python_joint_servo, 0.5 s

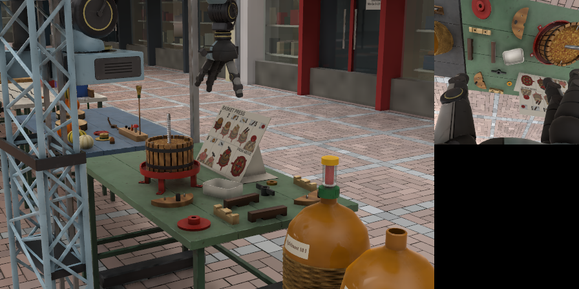R joints -6 35 8 116 -9 29 -70, 627 122 421, 0 0 -100, 0 100 0, 152, tips 0 -93 176, 30 123 158, 0 90 178, -30 123 158. Torso joints 776. Camera -624 -1579 707, 57 79 -23, 81 -58 -1
arm.servo_j([-0.101, 0.610, 0.135, 2.033, -0.161, 0.508, -1.218])
arm.gripper.move(0.152)
arm.move_thumb(0.000, -0.093, 0.176)
arm.move_index(0.030, 0.123, 0.158)
arm.move_middle(0.000, 0.090, 0.178)
arm.move_ring(-0.030, 0.123, 0.158)
torso.move(0.776)

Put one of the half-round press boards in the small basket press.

arm.servo_j([-0.140, 0.571, 0.110, 2.086, -0.127, 0.491, -1.119])
arm.move_thumb(0.000, -0.089, 0.176)
arm.move_index(0.030, 0.124, 0.157)
arm.move_middle(0.000, 0.087, 0.178)
arm.move_ring(-0.030, 0.124, 0.157)
